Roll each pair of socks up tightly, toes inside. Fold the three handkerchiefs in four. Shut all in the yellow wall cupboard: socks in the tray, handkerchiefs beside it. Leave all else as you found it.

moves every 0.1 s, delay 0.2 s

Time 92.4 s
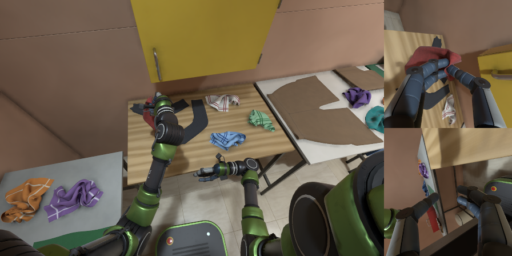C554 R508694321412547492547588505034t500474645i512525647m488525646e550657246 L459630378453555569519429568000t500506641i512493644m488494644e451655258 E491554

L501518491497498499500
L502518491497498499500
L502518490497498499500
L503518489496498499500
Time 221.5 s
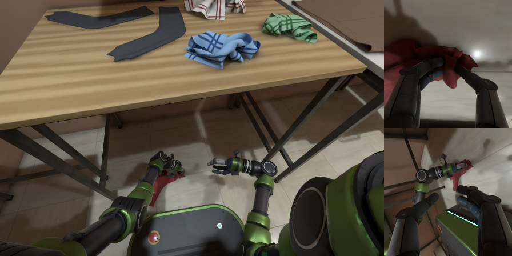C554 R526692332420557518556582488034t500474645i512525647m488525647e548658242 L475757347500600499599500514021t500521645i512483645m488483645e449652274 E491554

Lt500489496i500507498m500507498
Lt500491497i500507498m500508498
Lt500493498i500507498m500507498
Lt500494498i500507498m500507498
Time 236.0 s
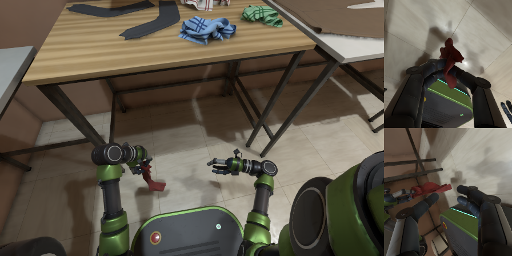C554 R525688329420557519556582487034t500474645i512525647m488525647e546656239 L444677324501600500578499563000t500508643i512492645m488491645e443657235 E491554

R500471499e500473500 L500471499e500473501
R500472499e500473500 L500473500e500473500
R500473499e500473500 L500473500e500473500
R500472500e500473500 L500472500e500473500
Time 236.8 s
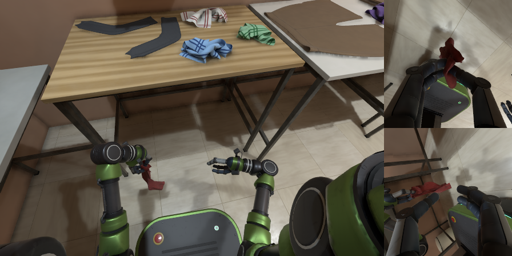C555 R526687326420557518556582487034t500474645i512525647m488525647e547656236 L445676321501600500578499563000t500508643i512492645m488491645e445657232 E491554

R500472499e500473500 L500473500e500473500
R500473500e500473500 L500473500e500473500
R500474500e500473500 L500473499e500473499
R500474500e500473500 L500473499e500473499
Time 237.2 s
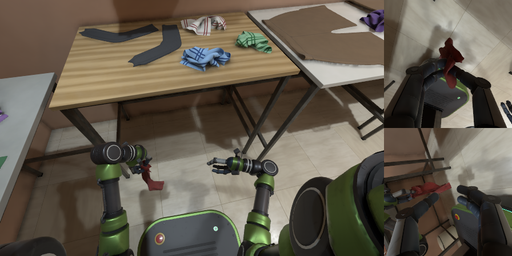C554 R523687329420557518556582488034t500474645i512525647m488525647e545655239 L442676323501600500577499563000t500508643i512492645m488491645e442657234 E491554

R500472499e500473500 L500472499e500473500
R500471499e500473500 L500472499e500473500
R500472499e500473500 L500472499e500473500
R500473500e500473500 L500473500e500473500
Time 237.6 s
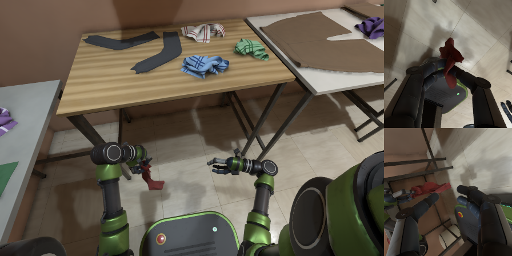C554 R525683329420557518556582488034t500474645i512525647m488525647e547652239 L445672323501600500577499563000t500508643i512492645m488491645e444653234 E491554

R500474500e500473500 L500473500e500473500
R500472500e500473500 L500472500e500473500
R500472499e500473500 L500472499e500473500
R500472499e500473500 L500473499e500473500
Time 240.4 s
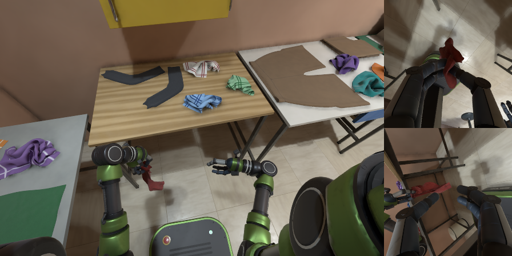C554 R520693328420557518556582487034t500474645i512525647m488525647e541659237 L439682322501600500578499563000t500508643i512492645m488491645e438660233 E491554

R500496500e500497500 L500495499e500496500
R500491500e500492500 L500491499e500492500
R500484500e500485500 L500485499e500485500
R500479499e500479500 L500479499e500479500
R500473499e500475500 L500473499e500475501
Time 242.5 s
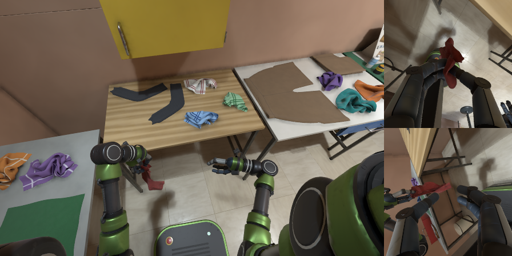C554 R525686331420557518556582488034t500474645i512525647m488525647e546655240 L444675325501600500577499563000t500508643i512492645m488491645e444656236 E491554

R500473499e500473500 L500473499e500473499
R500473499e500473501 L501473499e500473499
R501473499e500473501 L501473499e500473499
R501473499e500473500 L500472499e500473500
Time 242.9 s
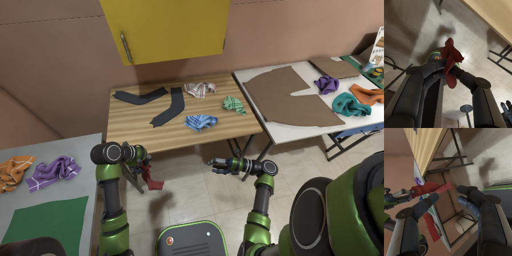C554 R527687327420557519556582487034t500474645i512525647m488525647e549656237 L447677322501600500578499563000t500508643i512492645m488491645e446658233 E491554

R500474499e500473500 L500474498e500473499
R500477499e500473501 L500477499e500473498
R500483499e501477501 L500483499e501477497
R500489499 L500489499e500485498
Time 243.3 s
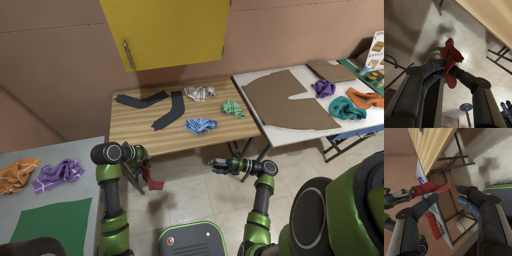C555 R526688327420557518556582487034t500474645i512525647m488525647e547657236 L445678321501600500578499563000t500508643i512492645m488491645e444658232 E491554

hold
hold
hold
L501498499
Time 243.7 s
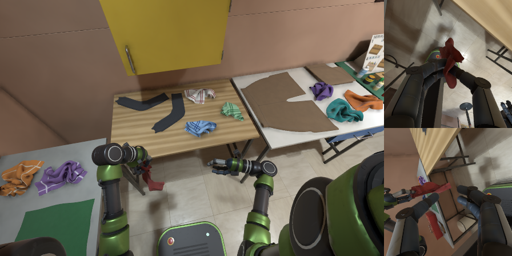C554 R525693330420557518556582488034t500474645i512525647m488525647e547659240 L445682324501600500577500563000t500508643i512492645m488491645e445660235 E491554

L507495502500501500500
L515491505500503500500
L522488508500505500500
L526486509500505500500
L529484510500506500500
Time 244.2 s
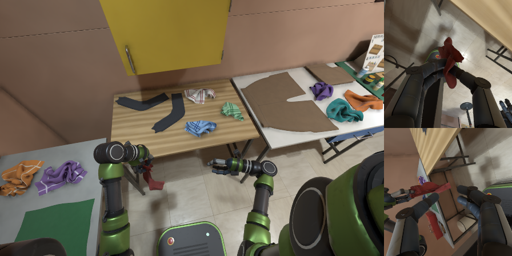C554 R525693330420557518556582488034t500474645i512525647m488525647e547659240 L448681325500600500579500562000t500508643i512492645m488491645e444660236 E491554

L530483511500506500500
L531483512500506500500
L532483512500506500500
L533482512500506499500
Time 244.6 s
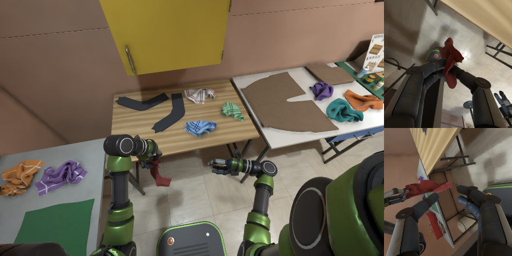C554 R525693330420557518556582488034t500474645i512525647m488525647e547659240 L457676329500600500583500556000t500508643i512492645m488491645e444660242 E491554

L533482512501506499500
L532482512500506499500
L531483512500507500500
L530483511500506500500
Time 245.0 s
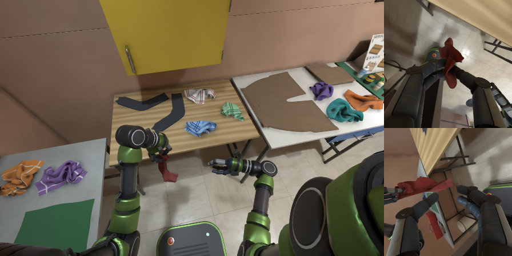C554 R525693330420557518556582488034t500474645i512525647m488525647e547659240 L468670334500600500586500551000t500508643i512492645m488492645e445659250 E491554

L529484510500506500500
L526485510501505500500
L523487509500505500500
L516491506
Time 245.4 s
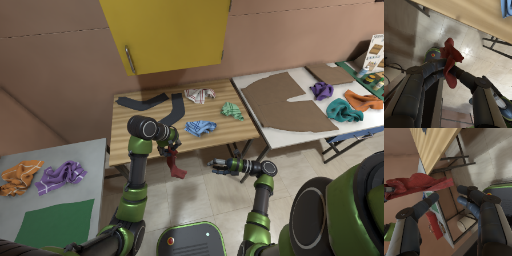C554 R525693330420557518556582488034t500474645i512525647m488525647e547659240 L478665337500600500590500544000t500508643i512492645m488492645e448658258 E491554

L509495502500502499500
hold
hold
hold
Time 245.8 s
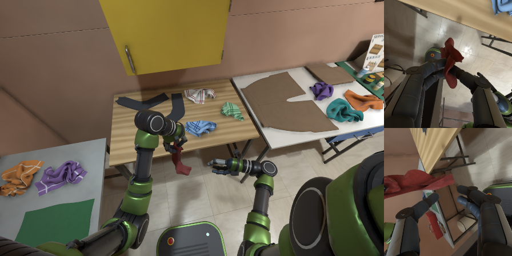C554 R525693330420557518556582488034t500474645i512525647m488525647e547659240 L483662340500600500591500541000t500508643i512492645m488492645e450656263 E491554

L499499499
hold
L499499499
L498499498
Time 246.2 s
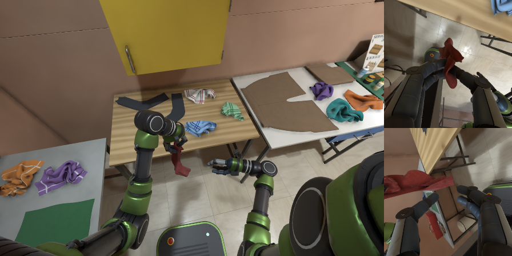C554 R525693330420557518556582488034t500474645i512525647m488525647e547659240 L483662340500600500591500541000t500508643i512492645m488492645e450656263 E491554

hold
hold
hold
hold
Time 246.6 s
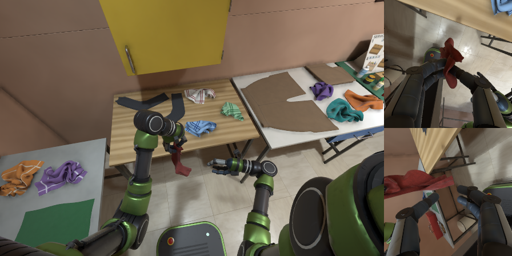C554 R525693330420557518556582488034t500474645i512525647m488525647e547659240 L482662339500600500591500541000t500508643i512492645m488492645e450656263 E491554

B501500500
B506503500
B517510500
B529517500
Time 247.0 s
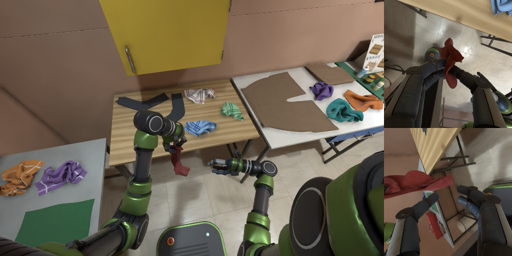C554 R525693330420557518556582488034t500474645i512525647m488525647e547659240 L482662340500600500591500541000t500508643i512492645m488492645e450656263 E491554

B540523500
B549528501
B554531501
B556532500
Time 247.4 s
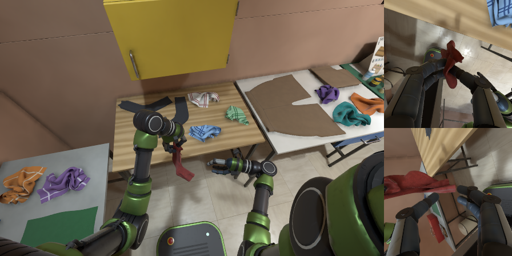C555 R523691331420557518556582488034t500474645i512525647m488525647e546657239 L480660340500600500591500541000t500508643i512492645m488492645e449654263 E491554

B554531500
B550529500
B543524500
B534519500
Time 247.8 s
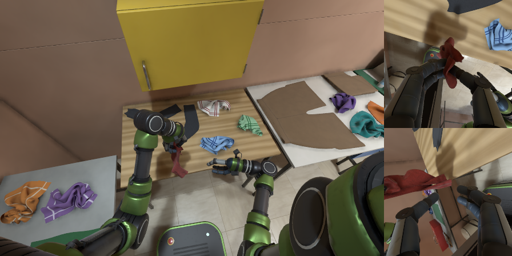C556 R522693325420557519556582487034t500474645i512525647m488525647e545659232 L480663335500600500592500540000t500508643i512492645m488492645e449656257 E491554

B523513500
hold
hold
hold
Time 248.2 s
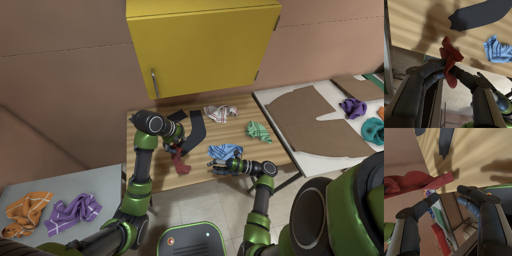C555 R524689326420558518556582487034t500474645i512525647m488525647e547654235 L481658336501600500591499540000t500508643i512492645m488492645e450652259 E491554

hold
hold
hold
hold
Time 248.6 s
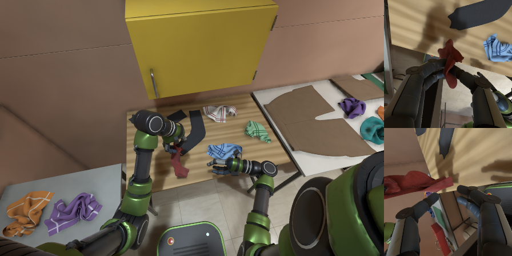C554 R524689328420557518556582488034t500474645i512525647m488525647e545655239 L481658338500600500591500541000t500508643i512492645m488492645e448652262 E491554

hold
hold
hold
hold
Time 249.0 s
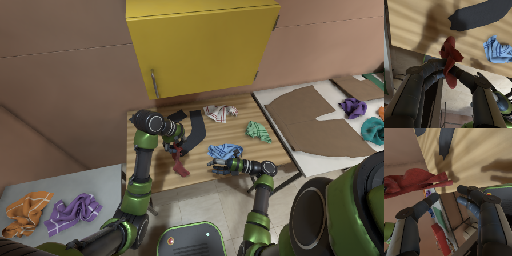C555 R524690327420557518556582487034t500474645i512525647m488525647e545656236 L481659337500600500592500540000t500508643i512492645m488492645e448653260 E491554

L500500500
hold
hold
hold
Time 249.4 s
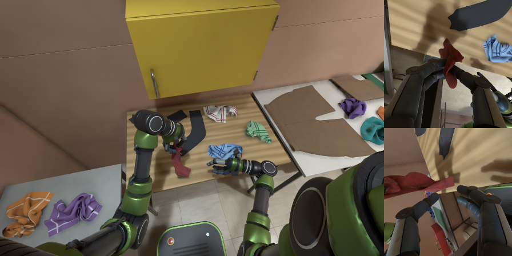C554 R524689328420557518556582488034t500474645i512525647m488525647e545655238 L481659338500600500591500541000t500508643i512492645m488492645e449652262 E491554

hold
L499499498
L499500499
L497504505
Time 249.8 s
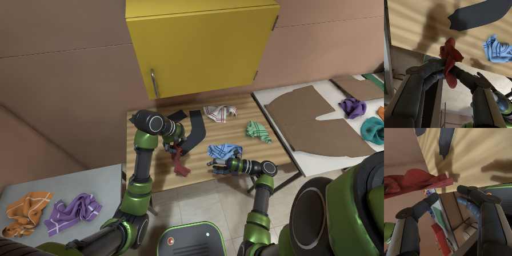C554 R524689328420557518556582488034t500474645i512525647m488525647e546655238 L481658338500600500591500541000t500508643i512492645m488492645e449652261 E491554

L495509512
L493514517
L491517518
L490518514
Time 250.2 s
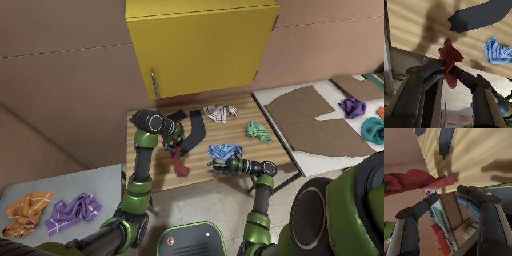C554 R524689328420557518556582488034t500474645i512525647m488525647e546655238 L480660340500600500591500541000t500508643i512492645m488492645e449652262 E491554

L489519508
L486520502501500498500
L483521498502500497500
L478522495502500497500
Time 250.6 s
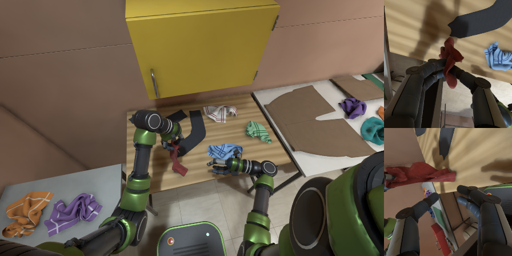C554 R524689328420557518556582488034t500474645i512525647m488525647e546655238 L477667345500600500591500541000t500508643i512492645m488492645e448652263 E491554

L475522493502500497500
L472523492502500497500
L471523492502500496500
L471524491
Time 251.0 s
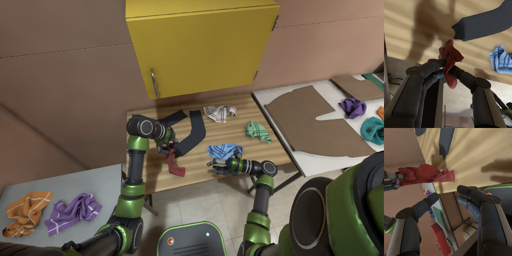C554 R524689328420557518556582488034t500474645i512525647m488525647e546655238 L470674344504600502591496541000t500508643i512492645m488492645e445654257 E491554

L472524491502500497500
L474524490
L475524489501500498500
L475524489501500498500
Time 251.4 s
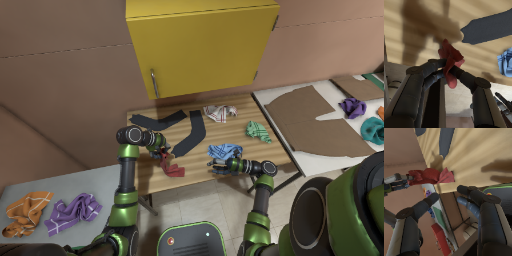C554 R524689328420557518556582488034t500474645i512525647m488525647e546655238 L461682341508600504591491541000t500508643i512492645m488492645e443655251 E491554

L475525488501500498500
L475524488501500498500
L476524487
L476523487501500499500
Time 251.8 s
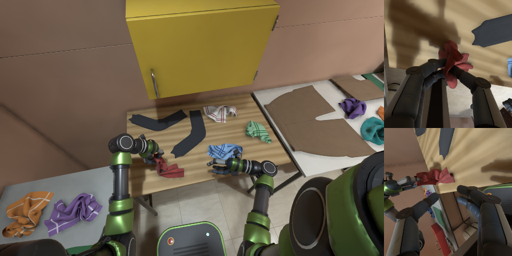C554 R524689328420557518556582488034t500474645i512525647m488525647e546655238 L452690338510599505591489540000t500508643i512492645m488492645e442656245 E491554

L476522488
L476521488500500501500
L477520489498500503500
L478519489497500505500
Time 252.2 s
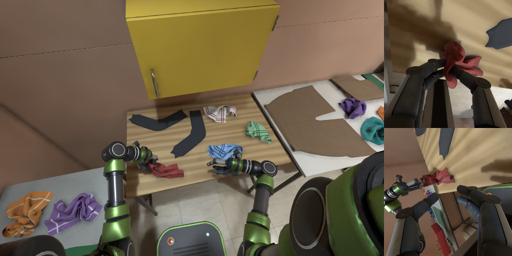C554 R524689328420557518556582488034t500474645i512525647m488525647e546655238 L444698334512599506591487540000t500508643i512492645m488492645e442656241 E491554

L479519489497500506500
L479517489498500506500
L480517489498500506500
L481515490498500506500
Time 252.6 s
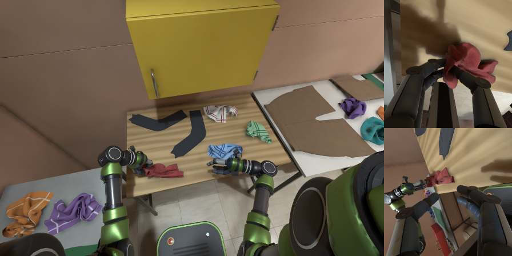C554 R524689328420557518556582488034t500474645i512525647m488525647e546655238 L437705331507600503591492541000t500508643i512492645m488492645e442656239 E491554

L482514491498500505500
L487509493
L493505496499500502500
hold
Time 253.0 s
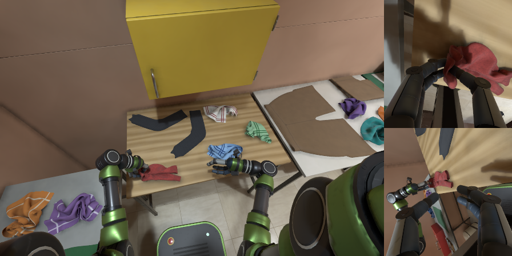C554 R524689328420557518556582488034t500474645i512525647m488525647e546655238 L431710328501600501591499541000t500508643i512492645m488492645e442656238 E491554

hold
hold
hold
hold
L501499499
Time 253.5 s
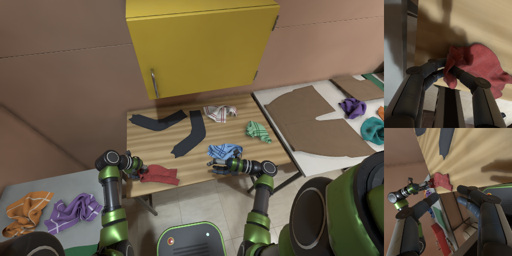C554 R524689328420557518556582488034t500474645i512525647m488525647e546655238 L429711327500600500591500541000t500508643i512492645m488492645e442656238 E491554

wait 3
R495499499502497496500t500498500i500501500m500501500
R490499498504494492500t500497500i500503500m500503500
R485499498506491489500
R483499498506489488500t500497500i500504500m500504500
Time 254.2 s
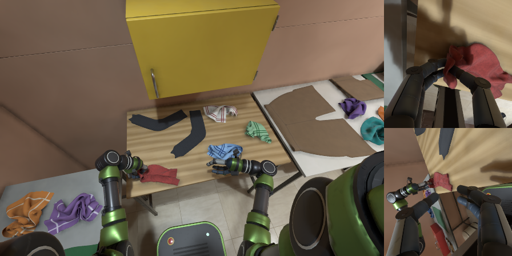C554 R523689328421559517558581489035t500473646i512525647m488525647e546655238 L430711327500600500591500541000t500508643i512492645m488492645e442656238 E491554

R482499498506488487500m500502500
R481500498507488486500t500497500i500503500m500503500
R480500498507487486500
R480501498507487485500t500496500i500503500m500504500
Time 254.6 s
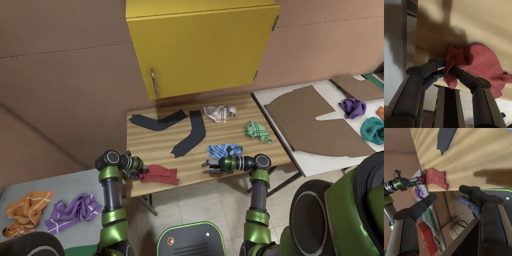C554 R518689328428568512569572502042t500470646i512529647m488529647e548655238 L430711327500600500591500541000t500508643i512492645m488492645e442656238 E491554

R479501498508486485500
R478502498508486484500t500496500i500504500m500504500
R477502498508486484500
R477503498508486483500t500496500i500504500m500504500
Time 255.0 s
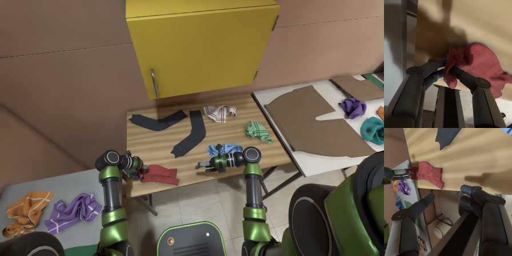C554 R511690327439579509579558519049t500466646i512532647m488533647e550655240 L430711327500600500591500541000t500508643i512492645m488492645e442656238 E491554

R476504498508486483500i500503500
R476504498509485483500t500496500i500504500m500504500
R475504498509485483500t500497500
R475505498509484483500t500496500i500504500m500504500
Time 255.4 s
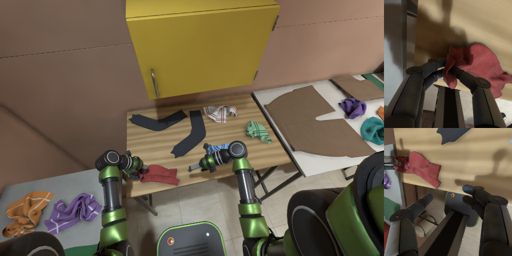C554 R504692327455589508584540537057t500462646i512536647m488536647e553656243 L430711327500600500591500541000t500508643i512492645m488492645e442656238 E491554

R475506498508485483500i500504500
R475506498508485483500t500496500i500504500m500504500
R475506498508485482500i500504500m500504500
R475507498509484482500t500496500i500504500m500504500
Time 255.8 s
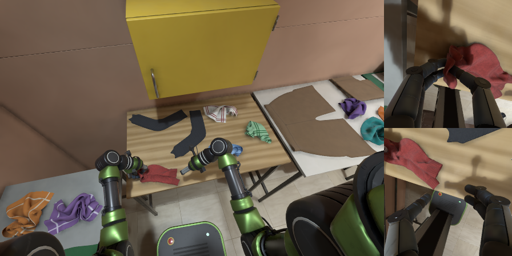C554 R496694326472595510582518555065t500459646i512540647m488540647e553656248 L430711327500600500591500541000t500508643i512492645m488492645e442656238 E491554

R475507498509484483500m500504500
R475508498508484484500t500496500i500504500m500504500
R475508498505483487500t500496500i500505500m500504500
R475509499501481490500t500496500m500504500
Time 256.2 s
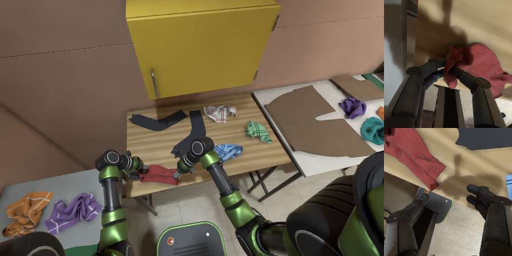C554 R488697326489598517572496569073t500455646i512544647m488544647e551656255 L430711327500600500591500541000t500508643i512492645m488492645e442656238 E491554

R475511500497479494500t500495500i500505500m500505500
R475512501495478496500
R476515501494479496500t500494500i500506500m500506500
R478516500494479496500i500504500
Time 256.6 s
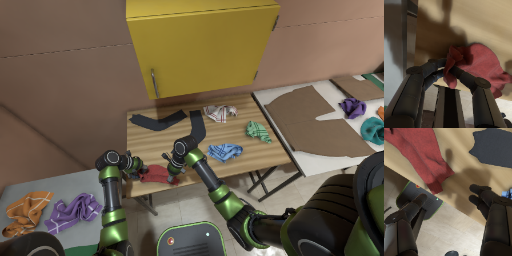C554 R480700326497599517554488583083t500450646i512549647m488549647e544655263 L430711327500600500591500541000t500508643i512492645m488492645e442656238 E491554

R481518500495480496500t500494500i500506500m500506500
R484519499495481497500
R489522499495486498500t500497500
R492525499494491499500t500498500i500502500m500502500
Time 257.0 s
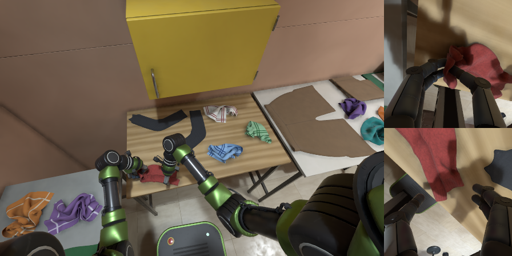C554 R473706326498600510532491594095t500444646i512555647m488555647e536653271 L430711327500600500591500541000t500508643i512492645m488492645e442656238 E491554

R495529500494496499500
R497530500494499499500
R499522500
hold
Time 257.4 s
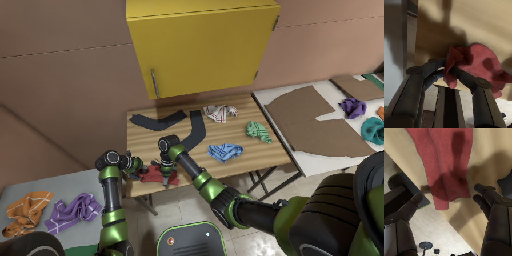C554 R470715326500600503522497597099t500441646i512557647m488557647e531651276 L430711327500600500591500541000t500508643i512492645m488492645e442656238 E491554

hold
hold
hold
hold
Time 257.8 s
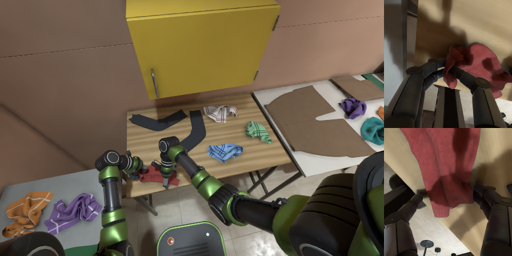C555 R469720325500600500523500597099t500441646i512557647m488558647e529650277 L429712326500600500592500540000t500508643i512492645m488492645e441657237 E491554

Rt500502500i500498500m500498500
R501500501t500506500i500496500m500496500
R501499502t500502500i500498500m500498500
R501499503t500504500i500497500m500497500
R502499503t500516500i500488500m500488500
R502499503t500504500i500496500m500496500
